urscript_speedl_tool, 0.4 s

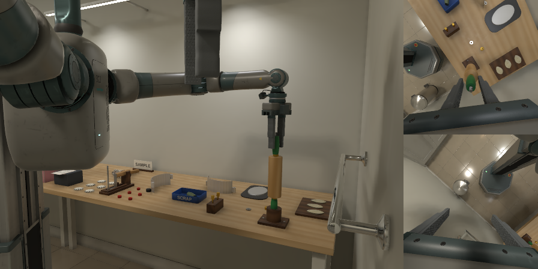R -4 -37 375, 0 100 0, -14 0 99, 128. L 293 171 1138, 0 100 0, 78 0 63, 45. Base. Camera 491, 0 11 99, 100 0 0

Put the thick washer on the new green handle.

speedl(in_tool([0.000, 0.000, 0.000, 0.00, 0.00, 0.00]), a=5) # right
rq_move(0) # right
speedl(in_tool([-0.001, 0.001, -0.075, 0.00, 0.00, 0.00]), a=5) # left
rq_move(166) # left
set_base([0.000, 0.000, 0.000])
